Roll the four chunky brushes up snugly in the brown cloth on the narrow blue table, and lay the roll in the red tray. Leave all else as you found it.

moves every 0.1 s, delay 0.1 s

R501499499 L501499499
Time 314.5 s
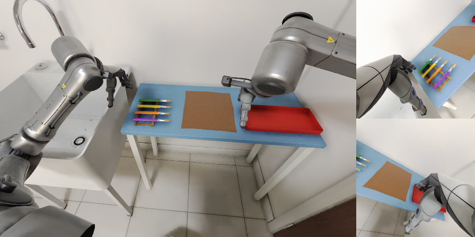C546 R548589344500600500531500595104t509490633i525612635m507613635r489613631e622540288 L442598375500600500469500405104t509510633i525388635m506387635r489387631e383602304 E518547

R501498499 L501497499
R501493499e500495500 L500493499e501494501
R500487498e500489500 L500486498e501487500
R500481498e500482500 L500480498e501481500
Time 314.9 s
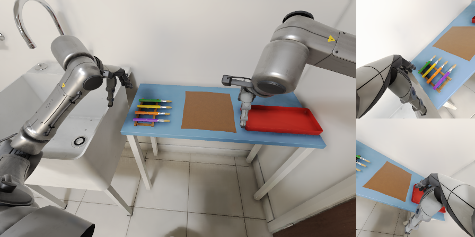C547 R548589344500600500531500595104t509490633i525612635m507613635r489613631e622541287 L442598375500600500469500405104t509510633i525388635m506387635r489387631e383603304 E518547

R500476498e500478500 L501476498e501478502
R501471499e500475500 L501472499e501475505
R501473499e500477500 L501473499e501476504
R501478499e500480500 L500476499e501478502
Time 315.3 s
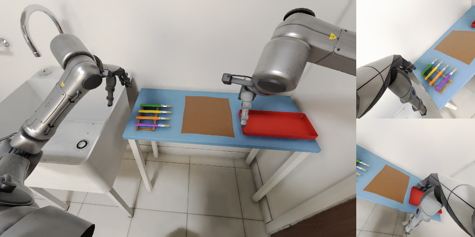C546 R548587344500600500531500595104t509490633i525612635m507613635r489613631e622540288 L442597375500600500469500405104t509510633i525388635m506387635r489387631e383603304 E518547

R500479498e500481500 L500478499e501479501
R500478498e500480500 L501478499e501479501
R500477498e500479500 L501477498e501478501
R501479499e500480500 L501478498e501479500
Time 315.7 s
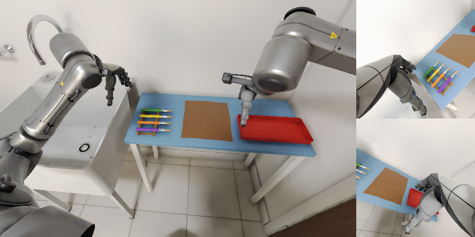C546 R548587343500600500531500595104t509490633i525612635m507613635r489613631e622540288 L442597375500600500469500405104t509510633i525388635m506387635r489387631e383602304 E518547

R501477499e500479500 L500476498e501478501
R501478499e500480500 L501478499e501479501
R501478498e500480500 L501478499e501479501
R501478498e500480500 L501478499e501479501
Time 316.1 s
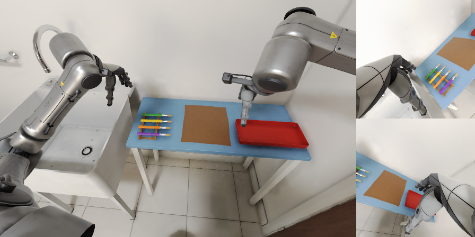C546 R548587344500600500531500595104t509490633i525612635m507613635r489613631e622540288 L442597374500600500469500405104t509510633i525388635m506387635r489387631e383602304 E518547

R500477498e500479500 L500477498e501478501
R500478499e500479500 L500477498e501479501
R500479499e500480500 L500478499e501479501
R501480498e500481500 L501479499e502480501
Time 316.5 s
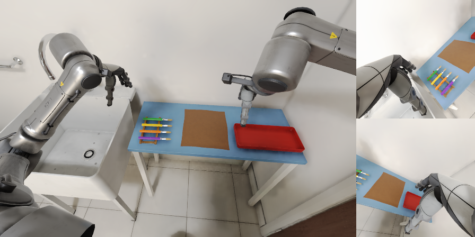C546 R548587344500600500531500595104t509490633i525612635m507613635r489613631e622540288 L442597374500600500469500405104t509510633i525388635m506387635r489387631e383602304 E518547

R501483498e500483500 L501483499e502481499
R501488498e500488500 L501488498e501486498
L501494498
R501498499
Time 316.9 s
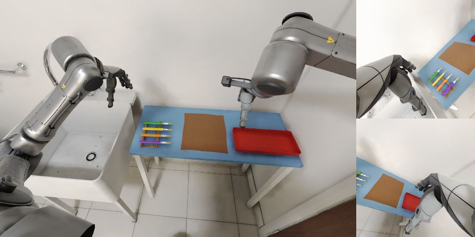C546 R548590343500600500531500595104t509490633i525612635m507613635r489613631e622541288 L442599374500600500469500405104t509510633i525388635m506387635r489387631e383603303 E518547

hold
hold
hold
hold
B505500502
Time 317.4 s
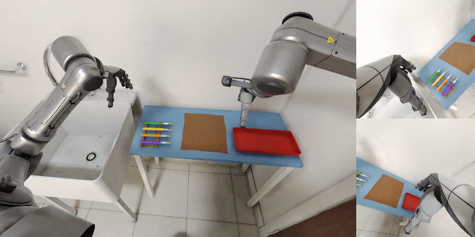C547 R548589343500600500531500595104t509490633i525612635m507613635r489613631e622540287 L442599374500600500469500405104t509510633i525388635m506387635r489387631e383602303 E518547

B515499505
B526498509
B535498513
B543498516
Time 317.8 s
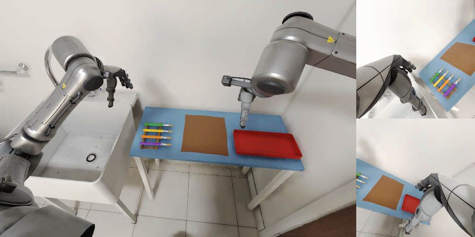C546 R549589344501600500531500595104t509490633i525612635m507613635r489613631e623541289 L442598375500600500469500405104t509510633i525388635m506387635r489387631e384602306 E518547

B548498517
B550497518
B549497518
B546497517
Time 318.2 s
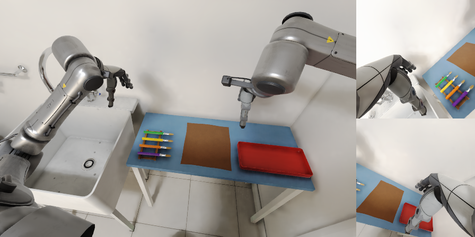C547 R548589344500600500531500595104t509490633i525612635m507613635r489613631e622540287 L442599375500600500469500405104t509510633i525388635m506387635r489387631e383602303 E518547

B540498514
B533498511
B523499508
B512500505
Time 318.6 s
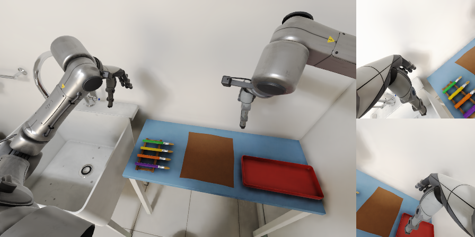C547 R548589343500600500531500595104t509490633i525612635m507613635r489613631e622540286 L442599374500600499469500405104t509510633i525388635m506387635r489387631e382602302 E518547

hold
hold
hold
hold
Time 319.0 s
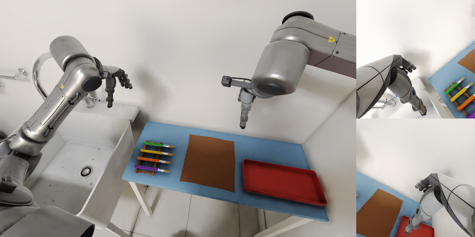C547 R548589343501600500531500595104t509490633i525612635m507613635r489613631e622540287 L442598374500600500469500405104t509510633i525388635m506387635r489387631e383602303 E518547

hold
hold
hold
hold
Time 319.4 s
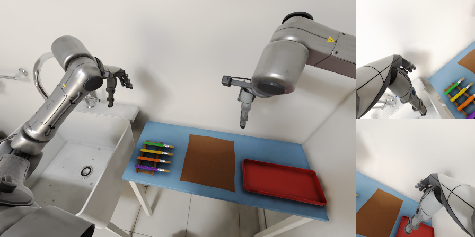C547 R548589344500600500531500595104t509490633i525612635m507613635r489613631e622540287 L442599374500600499469500405104t509510633i525388635m506387635r489387631e383602303 E518547

E497501
E479509
E452521
E427532
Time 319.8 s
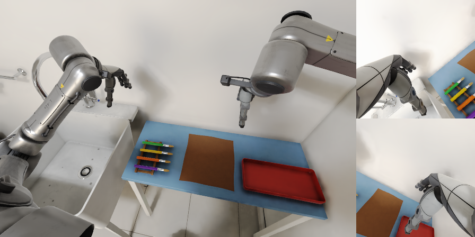C547 R548589344500600500530500595104t509490633i525612635m507613635r489613631e622540288 L441598374500600500470500405104t509510633i525388635m506387635r489387631e382602303 E518547

R501500499 L501499499 E419536
E436528
hold
hold
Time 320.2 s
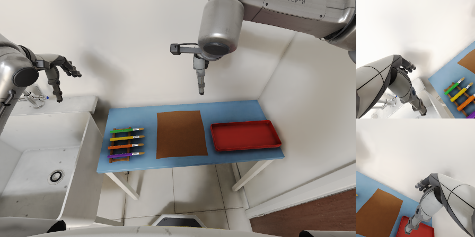C554 R510586356500600500500500600104t509490633i525612635m507613635r489613631e597537325 L399596353500600500500500400104t509510633i525388635m506387635r489387631e365599267 E500555

hold
hold
hold
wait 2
Li499500500m500502500
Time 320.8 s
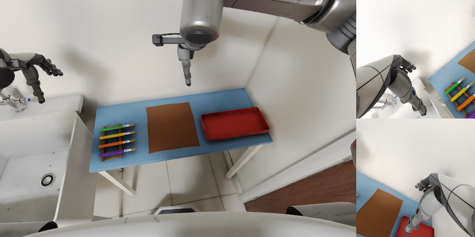C556 R503586357500600500494500600104t509490633i525612635m507613635r489613631e592537331 L392595347500600500506500400104t509510633i525388635m506387635r489387631e363599259 E497556

Li497500500m499521498r500511501
Li494500500m499547484r499545493
Li493500500m500559458r499564468
Lm501543453r500555443
Li497500500m501519466r501526448
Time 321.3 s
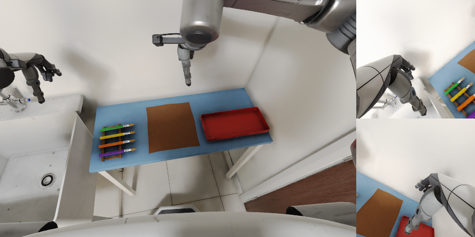C556 R503586357500600500494500600104t509490633i525612635m507613635r489613631e592537331 L392595347500600500506500400083t509510633i519388635m505434619r488430624e363599259 E497556

Lr501505472
Lm500501493r501500492
Lm500500495r501500498
Ri499500500m500498500
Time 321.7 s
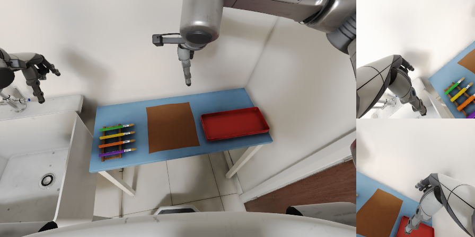C556 R503586357500600500494500600104t509490633i525612635m507613635r489613631e592537331 L392595347500600500506500400074t509510633i516388634m506453584r489457573e363599259 E497556

Ri497500500m499479498r500489501 Lr500500499
Ri494500500m498453484r499455493
Ri493500499m500441458r499436468
Rm501457453r500445443
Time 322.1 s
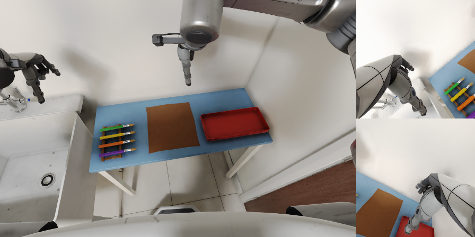C556 R503586357500600500494500600095t509490633i522612635m505590632r488597632e592537331 L392595347500600500506500400074t509510633i516388634m506453581r489457572e363599259 E497556

Rm502481466r501474448
Rr501494475
Rm500499493r501499493
Rm500500495r501500497
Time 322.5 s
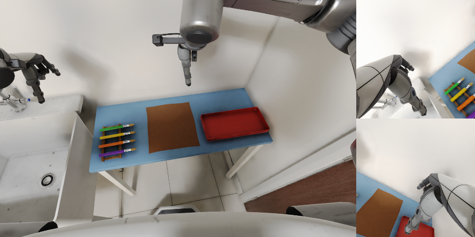C556 R503586357500600500494500600074t509490633i517612634m507547586r489543574e592537331 L392595347500600500506500400074t509510633i516388634m506453581r489457572e363599259 E497556

Rm500500496
Rr500501498
hold
R499501496499500502500
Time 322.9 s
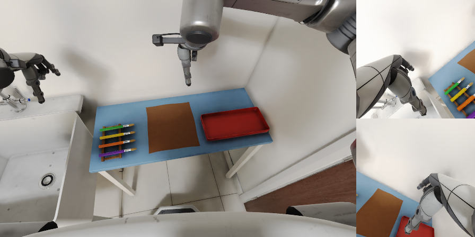C556 R503586357500600500494500600074t509490633i517612634m507547580r489543572e592537331 L392595347500600500506500400074t509510633i516388634m506453581r489457572e363599259 E497556

R495504492496500505500
R490509486492500509500e503510499
R485512480487501513500e504512499
R480513473483503518500e507517498
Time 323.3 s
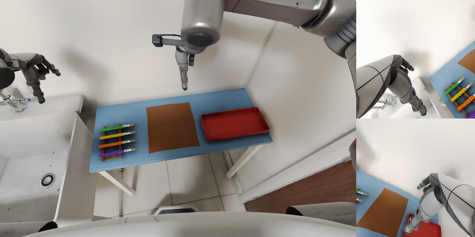C556 R499589353492599492494507600074t509490633i517612634m507547580r489543572e592540331 L392595347500600500506500400074t509510633i516388634m506453581r489457572e363599259 E497556

R475512466478505523500e507523496
R470507461473507527500e509527495
R467499459468510531500e512531492
R465490460463514534500e514536490
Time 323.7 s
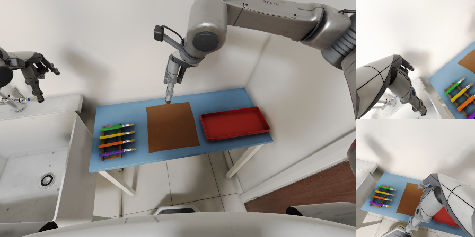C556 R486591338460584464495538593074t509490633i517612634m507547580r489543572e595546330 L392594347500600500506500400074t509510633i516388634m506453581r489457572e363598260 E497556

R466477465458518537500e514537487
R470466476452523538500e514540485
R476454492446527539500e517544481
R485447511441529540500e515545479
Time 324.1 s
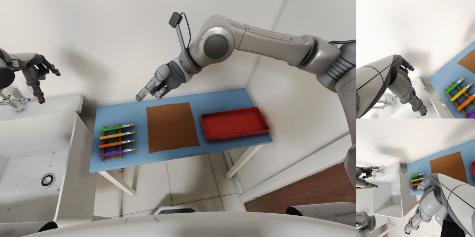C556 R471579325418522448486581557074t509490633i517612634m507547580r489543572e600560326 L392595347500600500506500400074t509510633i516388634m506453581r489457572e363599259 E497556

R496442530439530540500e514545477
R509442547439529539500e509542478
R519449557440527537500e504540479
R529464566441526535500e501539480
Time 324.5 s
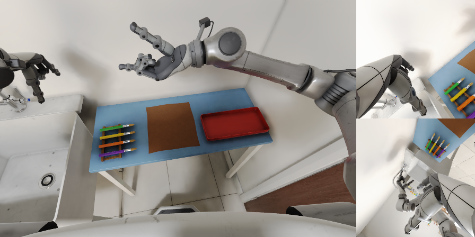C556 R469553341414448500448585494074t509490633i517612634m507547580r489543572e605575318 L392595347500600500506500400074t509510633i516388634m506453581r489457572e363599260 E497556

R537484572441526533500e500539479
R544510574440526529500e498538479
R546537569439525524500e496536479
R546558559439524522500e496534478
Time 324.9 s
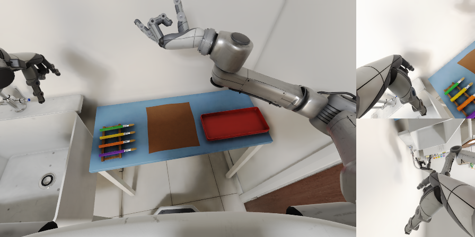C556 R486550374451451572413536466074t509490633i517612634m507547580r489543572e606588311 L392595347500600500506500400074t509510633i516388634m506453581r489457572e363599260 E497556

R543576544440523519500e495531479
R539589528440522515500e494530479
R536595514440521513500e492528481
R533596505441522512500e487526484
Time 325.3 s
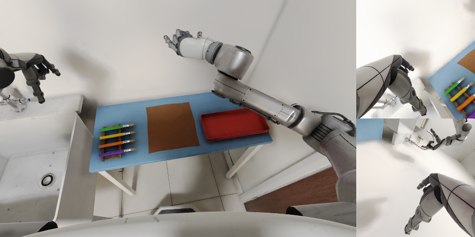C556 R504585392483520597402489485074t509490633i517612634m507547580r489543572e605600302 L392595347500600500506500400074t509510633i516388634m506453581r489457572e363599260 E497556

R530590498445523510500e482524488
R527579492449522509500e479522491
R522568486454521508500e478520494
R517556482459518506500e479516496
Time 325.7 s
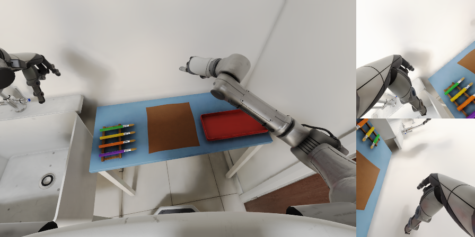C556 R516623390500581559406480529074t509490633i517612634m507547580r489543572e600610296 L392595347500600500506500400074t509510633i516388634m506453581r489457572e363599260 E497556

R512546479465515505500e481513497
R508535478470512504500e484511497
R505527479476509503500e487509498
R503518483482506502500e490506499
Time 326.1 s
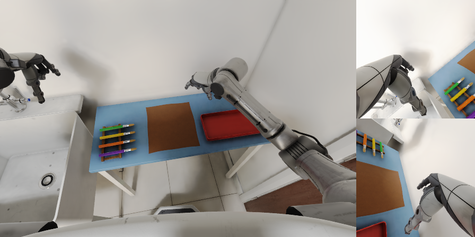C556 R521642380501599514416493554074t509490633i517612634m507547580r489543572e593616293 L392595347500600500506500400074t509510633i516388634m506453581r489457572e363599260 E497556

R502511488489504501500e493503500
R501505494494502501500
R501501497498501500500
hold
